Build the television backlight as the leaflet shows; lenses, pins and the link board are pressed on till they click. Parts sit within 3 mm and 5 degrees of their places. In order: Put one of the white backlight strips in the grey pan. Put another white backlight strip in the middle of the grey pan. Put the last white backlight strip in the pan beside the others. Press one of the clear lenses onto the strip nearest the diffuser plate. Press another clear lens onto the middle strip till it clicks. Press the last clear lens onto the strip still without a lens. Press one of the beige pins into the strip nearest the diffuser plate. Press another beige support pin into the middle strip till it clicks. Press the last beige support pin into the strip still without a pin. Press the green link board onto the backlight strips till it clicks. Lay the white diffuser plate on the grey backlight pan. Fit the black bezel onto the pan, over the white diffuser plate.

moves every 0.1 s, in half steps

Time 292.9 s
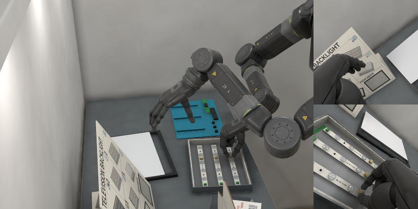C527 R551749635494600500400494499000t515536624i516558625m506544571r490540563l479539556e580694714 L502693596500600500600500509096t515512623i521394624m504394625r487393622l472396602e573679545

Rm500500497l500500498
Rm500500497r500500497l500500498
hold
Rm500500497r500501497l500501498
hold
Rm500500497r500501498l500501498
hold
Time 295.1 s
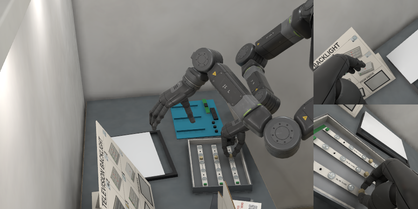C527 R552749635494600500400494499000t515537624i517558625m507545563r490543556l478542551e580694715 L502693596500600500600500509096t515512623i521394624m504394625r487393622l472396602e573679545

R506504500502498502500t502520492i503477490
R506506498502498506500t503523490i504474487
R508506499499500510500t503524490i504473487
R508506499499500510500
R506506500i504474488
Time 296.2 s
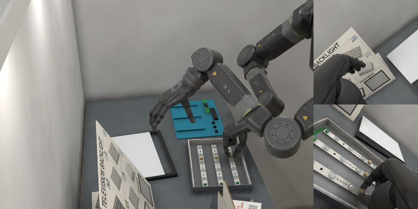C527 R552749635487599500401487499000t514538624i517557625m507545563r490543556l478542551e581696715 L502693596500600500600500509096t515512623i521394624m504394625r487393622l472396602e573679545

R506512502
R506514502
R506518504
R506520504
R508522505
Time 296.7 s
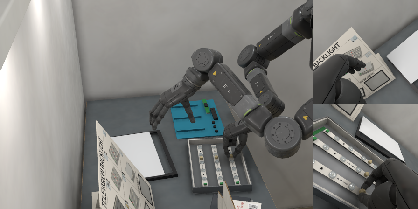C527 R552750635486599499401486499000t514538623i516557625m507545563r490543556l478542551e582696715 L502692596500600500600500509096t515512623i521394624m504394625r487393622l472396602e573679545

R508522505t505533483
R506520502
hold
R506518502
hold
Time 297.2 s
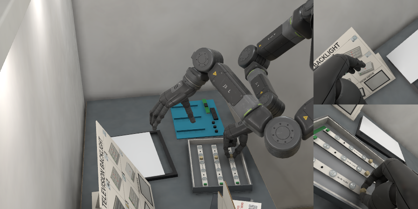C527 R552751635486599499401486499000t513539623i516558625m507545563r490543556l478542551e582696715 L502692596500600500600500509096t515512623i521394624m504394625r487393622l472396602e573679545

hold
R504518502
R504518502502500496500
R504518500
R504520500
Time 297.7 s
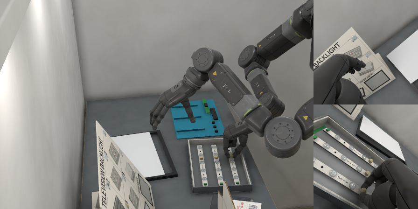C527 R552751635486599499401486499000t512539623i516558625m507545563r490543556l478542551e582696715 L502692596500600500600500509096t515512623i521394624m504394625r487393622l472396602e573679545

R504520500502500496500
hold
hold
R504510502t506524489i505473487e496496500
R502500502t502508497i502490497
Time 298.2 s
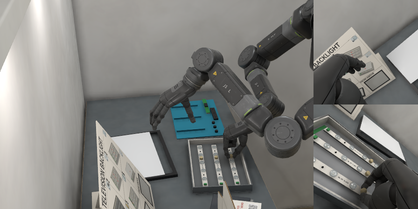C527 R552751635487599500401487499000t512539623i516559625m507545563r490543556l478542551e582696714 L502692596500600500600500509096t515512623i521394624m504394625r487393622l472396602e573679545

R502500502t500499500i499500500
Rt500499500i499501500
Rt500499500i500502500
Rt500498500i500502500
R502498500t500497500
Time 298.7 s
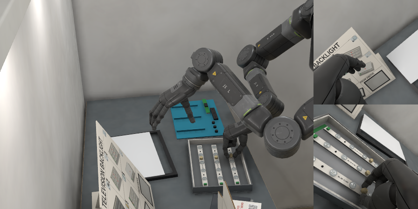C527 R552751636488599500401488499002t511537623i516562626m507545563r490543556l478542551e581696714 L502692596500600500600500509096t515512623i521394624m504394625r487393622l472396602e573679545

R500494500i499501499
R500488500500500496500t500499500
R498482500498500494500t501498500m500500502r500499501l500499501
R498478500499500492500t502498501m500501504r500499502l501497503
R496476502501500492500t503497501m500499505r500498506l500499504
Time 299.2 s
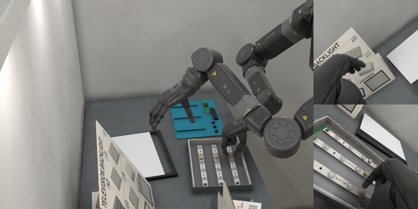C527 R552748636492600500400492499006t512533623i515563625m507545565r490542557l478540552e580694715 L502693596500600500600500509096t515512623i521394624m504394625r487393622l472396602e573679545

R498482500m500498507r500499504l501499503
R500490500r500499507l501500505
Rm500500505
Rm500500502r500499503l500500504
Rm500500502r500500502
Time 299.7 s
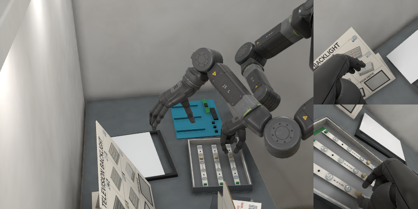C527 R552746636494600501400494499007t514531624i515563625m507543573r490540565l479539558e580693715 L502693596500600500600500509096t515512623i521394624m504394625r487393622l472396602e573679545

R502500502494500500500t500504500i500497500r500500501
R502500504486500501500
R501500508480500501500i500497500
R501498508476500502500t500503500i500497500
R501500508474500502500t500503500i500497500
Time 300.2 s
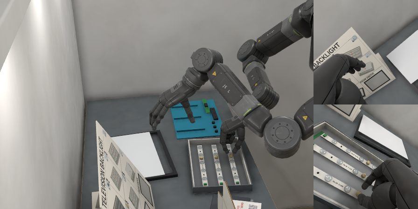C527 R552746636494599491400494500002t515535624i516560625m507543574r490540566l478539560e583692721 L502693596500600500600500509096t515512623i521394624m504394625r487393622l472396602e573679545

R501500508474500502500t500503500i500497500e525486544
R501500508474500502500t500503500i500496500e521486540
R502500506476500502500t500503500e521488536
R504500504484500501500t500503500i500496500
R502498502492500501500t500503500i500496500
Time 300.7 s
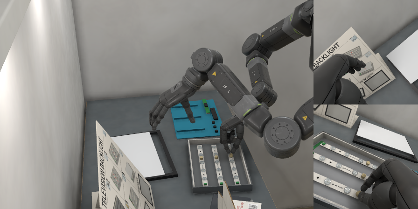C527 R552747638492595470400492501000t515540624i516555625m507543574r490540566l478539560e588690730 L502693596500600500600500509096t515512623i521394624m504394625r487393622l472396602e573679545

Rt500503500i500496500
Rt501503499i501496499
Rt501509497i502491497m500500498r500500498l501500498
Rt501505498i501495498m500500497r500500497
R502502498m500500497r500500497l501500497
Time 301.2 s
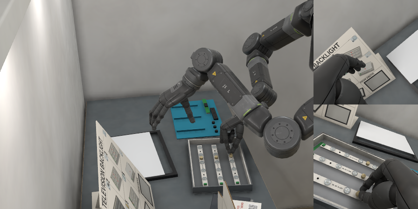C527 R551747638492595469400492501000t515542624i517552626m507543572r490540564l479539558e589690730 L502693596500600500600500509096t515512623i521394624m504394625r487393622l472396602e573679545

R502504498t500505499m500500497r500500497
R502506496m500500497l500501498
R502506496t501507498i501494498
Rt501506498r500501499
hold
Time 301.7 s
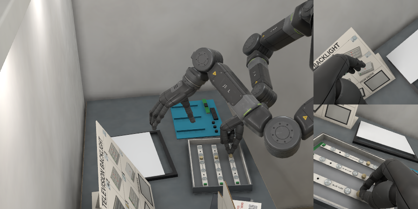C527 R551747637491595469400491501000t515544624i517552625m507543568r490541561l479540555e589690730 L502692596500600500600500509096t515512623i521394624m504394625r487393622l472396602e573679545

R504506498m500500501
hold
hold
R504504494510500501500
R507504492518500503500
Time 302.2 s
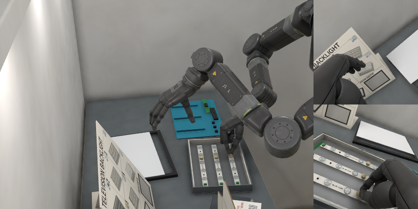C527 R551747638491595470400491501000t515544624i517552625m507543569r490541561l479540555e589690729 L502692596500600500600500509096t515512623i521394624m504394625r487393622l472396602e573679545

R507502488524500504500
R507502488524500504500
R507502488524502504500
R507502490526502506500
R507504490526502506500e479514456
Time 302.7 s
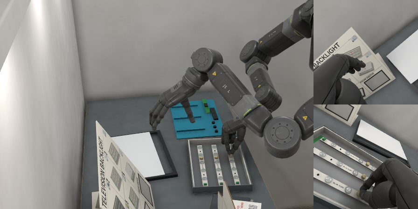C527 R552747636487598489401487500000t514544624i517553626m507543569r490541561l479540555e585695720 L502693596500600500600500509096t515512623i521394624m504394625r487393622l472396602e573679545

R507504492524500504500
R506504494516500501500
R506504498508500501500
R504504500
hold
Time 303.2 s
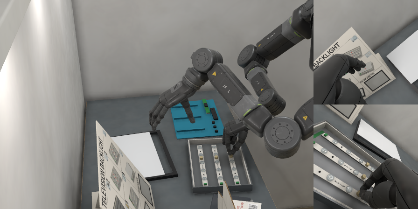C527 R552747635484599499401484499000t514544624i517553626m507543569r490541561l479540555e582696715 L502693596500600500600500509096t515512623i521394624m504394625r487393622l472396602e573679545

hold
R504506502
R506508502
R506510502
R508512503
hold
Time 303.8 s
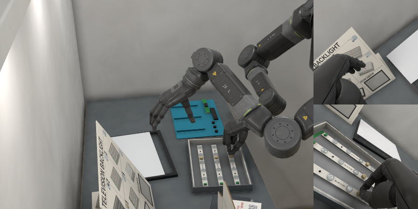C527 R552747635484599499401484499000t514544623i517552625m507543569r490541561l479540555e582696715 L502692596500600500600500509096t515512623i521394624m504394625r487393622l472396602e573679545

hold
hold
hold
hold
R502512502
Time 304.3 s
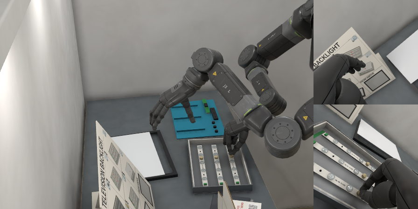C527 R553747635484599499401484499000t514544624i517551625m507543569r490541561l479540555e582696715 L502692596500600500600500509096t515512623i521394624m504394625r487393622l472396602e573679545

R500514502
hold
R500514504
hold
hold
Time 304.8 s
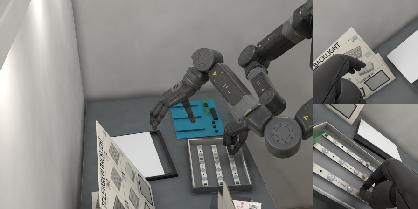C527 R552747635484599499401484499000t514544624i517551625m507543569r490541561l479540555e582696715 L503692596500600500600500509096t515512623i521394624m504394625r487393622l472396602e573679545

hold
R500514506
hold
hold
R500516506
hold
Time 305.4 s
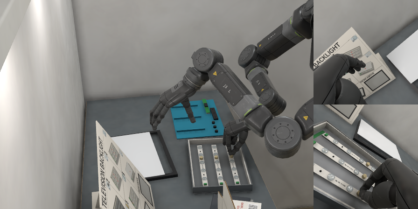C527 R552747635484599499401484499000t515544624i517551625m507543569r490541561l479540555e582696715 L503692596500600500600500509096t515512623i521394624m504394625r487393622l472396602e573679545

hold
R500514506
hold
R497514508
hold
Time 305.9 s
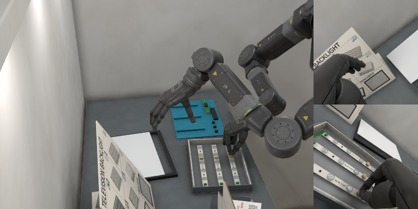C527 R552747635484599499401484499000t515544624i517551625m507543569r490541561l479540555e582696715 L503692596500600500600500509096t515512623i521394624m504394625r487393622l472396602e573679545

hold
hold
hold
R502514502
R502516502
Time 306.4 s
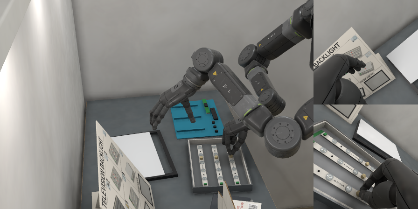C527 R552747636484599499401484499000t514543624i517551625m507543569r490541561l479540555e582696716 L502692596500600500600500509096t515512623i521394624m504394625r487393622l472396602e573679545

R502518502
R504520502
R504524504
R504526504
R502526504
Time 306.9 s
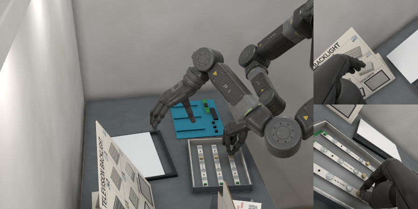C527 R552748636484599499401484499000t514544624i517552625m507543569r490541561l479540555e583696716 L503692596500600500600500509096t515512623i521394624m504394625r487393622l472396602e573679545

hold
hold
R502514504t501503499i500496499
R502506504t501500500i500499500
R502496504t500499500i500501500
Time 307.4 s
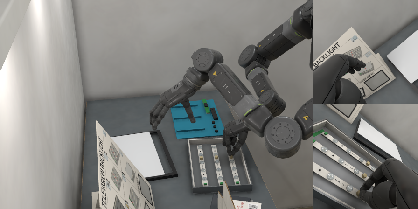C527 R552748636484599499401484499000t514543624i517552626m507543569r490541561l479540555e583696716 L502693596500600500600500509096t515512623i521394624m504394625r487393622l472396602e573679545

R502484504t500498500i500502500
R502472504t500497500i500503500
R502460502t500494500i499505500m500500501r500500501l500500501e486486501
R504446500t501489501i499510500m500500503r500500502l500499502e482484499
R502434498t501484501i499515500l500499503e478482498
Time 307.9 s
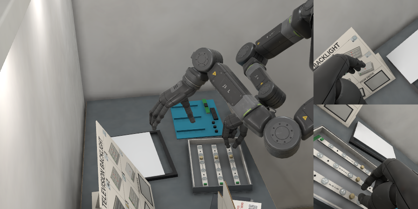C527 R552741636485599499401485499000t514536624i516558625m507543571r490541562l478540556e581694716 L502692596500600500600500509096t515512623i521394624m504394625r487393622l472396602e573679545

R502434498t501486500i499513500r500500502e482484497
R500442500m499500502r500500502
R502464500t500496500r500500502l501500501
hold
Rm500500501r500499501
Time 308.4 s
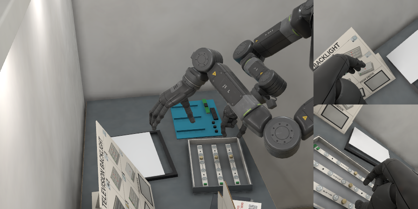C527 R552730636485599500401485499020t515522624i515571625m506543574r490540566l479539559e578691716 L502693596500600500600500509096t515512623i521394624m504394625r487393622l472396602e573679545

Rr500499501l500500501
hold
Rt500499500i500502500
Rt500492501i499510501
Rt500480501i499522501
Rt500472500i500528499
Rt500475498i501522497
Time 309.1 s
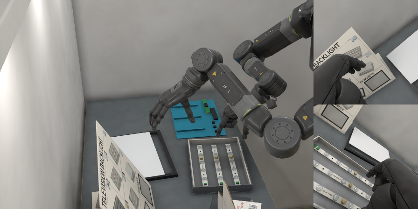C527 R552730636485599500401485499058t515498625i514599626m506543574r490540566l479539560e578692716 L502693596500600500600500509096t515512623i521394624m504394625r487393622l472396602e573679545

Rt500485497
hold
hold
Ri500502499
hold
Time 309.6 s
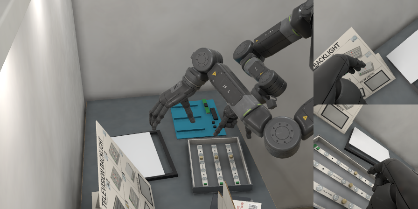C527 R552730636485599500401485499070t515488623i515603625m506543574r490540566l479539560e578692716 L502693596500600500600500509096t515512623i521394624m504394625r487393622l472396602e573679545

hold
hold
R498500532500514498500t501509501i500497500
R491502570500530496500t501514501i500492500
R486504607500546494500t500515499i500491500e532484558
R483506625498554494500t500513493i500493498e535476567
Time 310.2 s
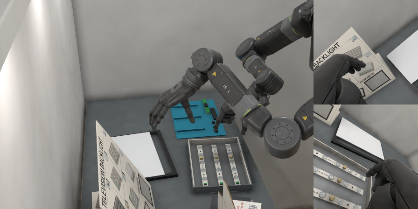C527 R550731648487599502402487515051t516502624i515592626m506543574r490540566l479539560e582690722 L502693596500600500600500509096t515512623i521394624m504394625r487393622l472396602e573679545

R480506635498558494500t500513484i500491490e541470573
R480506639498560494500t500510485i500488482e545468571
R480506641498560494500t501510490i501490485e545462567
R479506643496562494500t500504496i501491492e545458566
R480506641496560494500t500504499i500497498e544454559
